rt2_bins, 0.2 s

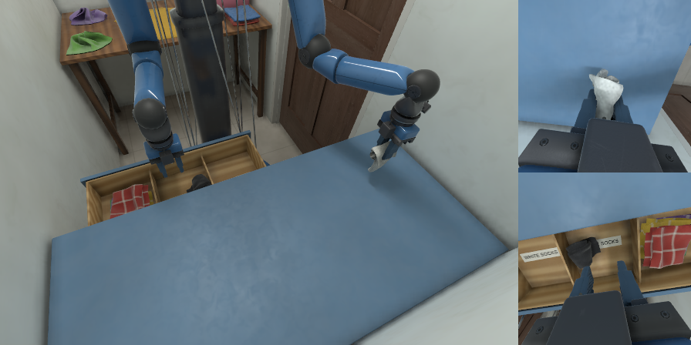R 294 -243 806, 0 0 -100, 0 -100 0, 40. L 536 364 876, 3 0 -100, -100 8 -3, 26. Base. Camera 850 -210 1444, -55 27 -79, 41 91 2

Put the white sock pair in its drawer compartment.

0 128 128 128 128 128 128 146 128 128 128 128 128 128 185 128 128 128
